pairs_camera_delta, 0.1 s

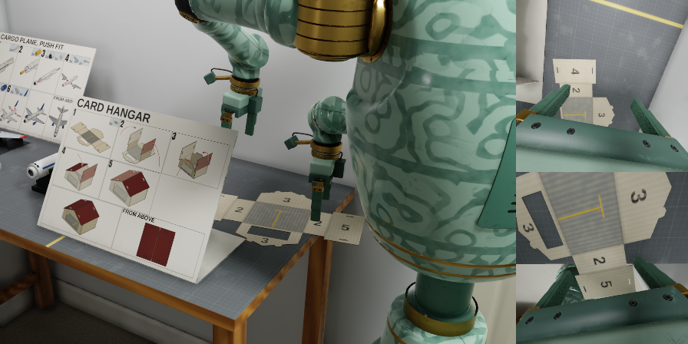R 143 74 1281, -4 93 38, 29 -35 89, 110. L -49 -84 1359, -13 88 46, 47 -35 81, 110. Base. Camera 1460, 3 -91 -41

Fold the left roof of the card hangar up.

R: position x=-1 y=+0 z=+1 rotation rx=-0.2 ry=-0.1 rz=+0.4 | L: position x=+0 y=+0 z=+0 | base forward=+0 left=+0 turn_left=+0.0
